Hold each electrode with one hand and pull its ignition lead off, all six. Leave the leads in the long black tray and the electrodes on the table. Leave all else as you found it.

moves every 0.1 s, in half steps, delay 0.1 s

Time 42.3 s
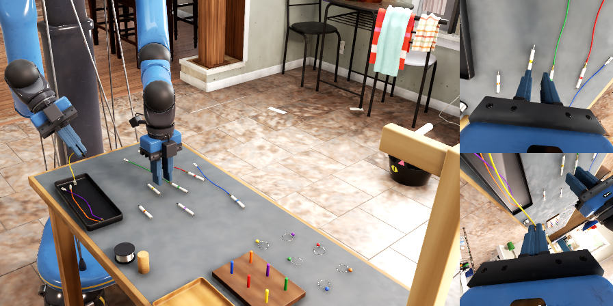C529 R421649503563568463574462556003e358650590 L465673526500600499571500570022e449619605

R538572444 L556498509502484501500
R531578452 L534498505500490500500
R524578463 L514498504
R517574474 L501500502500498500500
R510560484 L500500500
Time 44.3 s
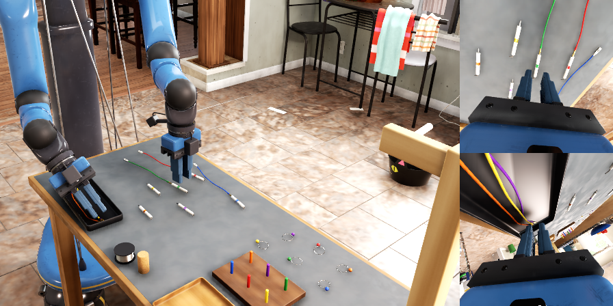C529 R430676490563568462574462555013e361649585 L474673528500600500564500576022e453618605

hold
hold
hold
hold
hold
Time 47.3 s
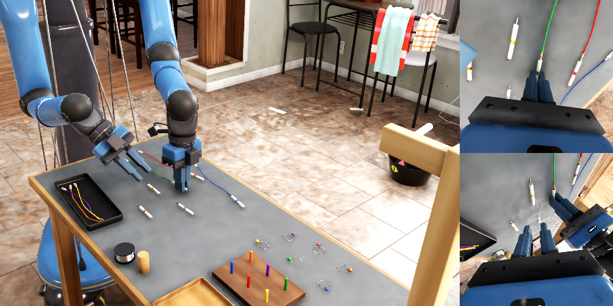C529 R454666520573565478561454564020e362650592 L474679527497600496564505576006e454620607

R531502539503494497500 L499486502481500518500
R529500537503494497500 L500488500478500521500
R523500529 L500490500478500519500
R517500521501496498500 L500492500481500516500
R512500516501496496500 L498496499487500511500
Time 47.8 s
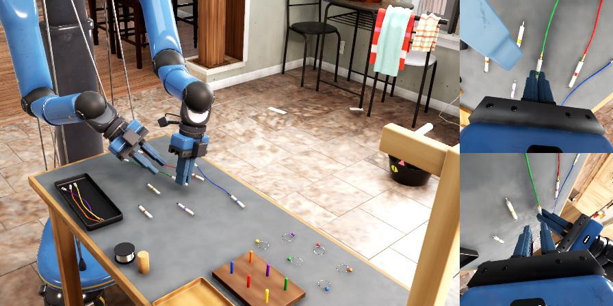C529 R461666529575564483557451566020e362650593 L474676527481595477561530573006e457627615

R509500513 L498498499492500506500
R506500508
hold
hold
hold
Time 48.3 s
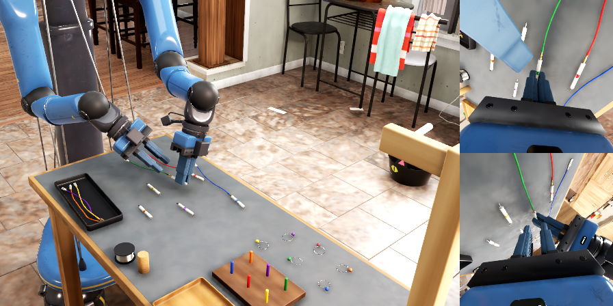C529 R462666530576563484556450566020e362650594 L473676527478594474561534572006e457628617

hold
hold
hold
hold
hold
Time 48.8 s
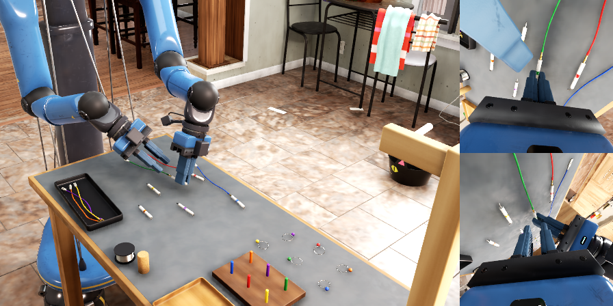C529 R462666530576563484556450566020e362650594 L473676527478594474561534572006e457628617

R503508505
R506516508
R509528513
R510536515
R510530515
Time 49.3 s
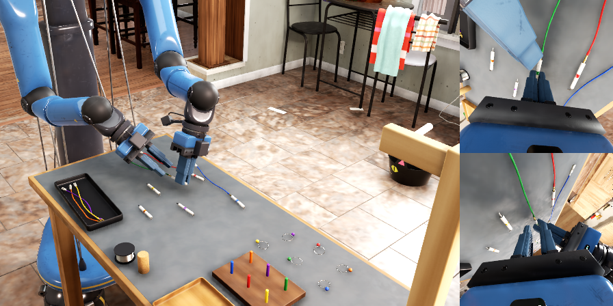C529 R465673533576563484556450566020e361650595 L473676527478594474561534572006e457628617

R508520510
hold
hold
hold
R499500502500500500480
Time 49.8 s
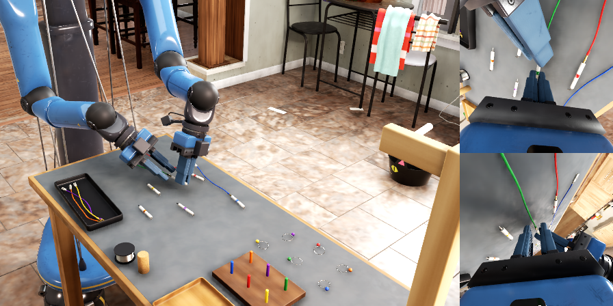C529 R465675534576563484556450566020e361650596 L473676527478594474561534572006e457628617

hold
hold
hold
hold
hold
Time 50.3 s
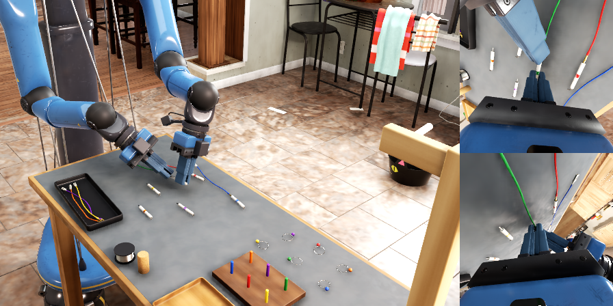C529 R465675534576563484556450566003e361650596 L473676527478594474561534572006e457628617

hold
R498498501
R492498506
R487498511
R483498516
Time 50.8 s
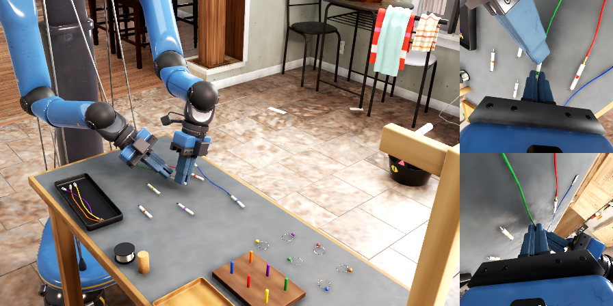C529 R464675535576563483556450566003e360650597 L473676528477594475560534572006e457628617

R478498521
R476496520
R481496516
R489498511
R495500505
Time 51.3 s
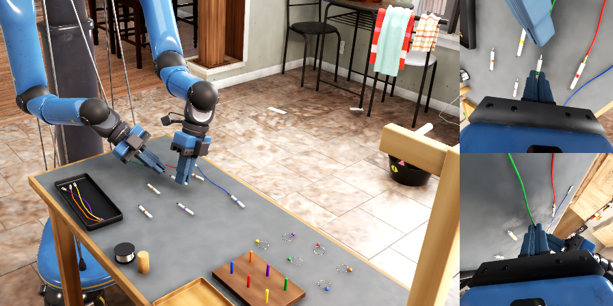C529 R459674539576563484556450566003e355651601 L473676527478594474561534572006e457628617

hold
hold
hold
R495484497
R490466491
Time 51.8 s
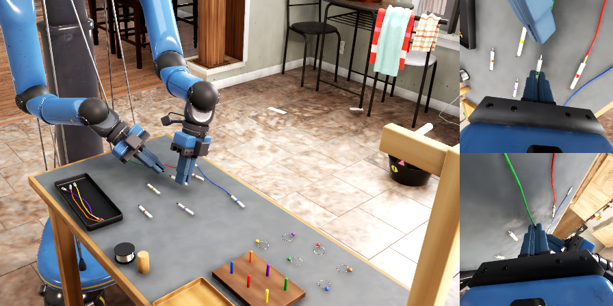C529 R459673539576563484556450566003e355651601 L473676527478594474561534572006e457628617

R481440485 L500500500502500499500
R476416483 L500500500505500495500
R472404488 L500502500511500490500
R469402500 L499506502516500488500
R456414524 L500508500521500483500
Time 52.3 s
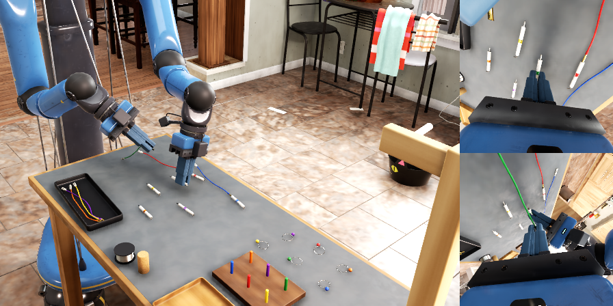C529 R452651536576563484556450566003e358651597 L474677527484597481562525574006e456626614

R445426541 L500510500522500479500
R451430530 L499512502520500480500
R462430511499502502500 L499512502517500484500
R468450489499504504500 L502514501513500489500
R466476472497506503500 L502514501507500496500
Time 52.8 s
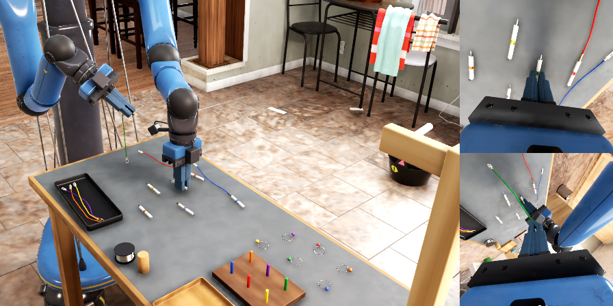C529 R439632541575564482558451566003e359650596 L474680528499600499564501576006e453618605

R458492462497510503500 L500508500502500499500
R448498455495512505500 L500500500500500500516
R437498448494514507500
R432500445494514507500 L500500500
R438500446494514507500
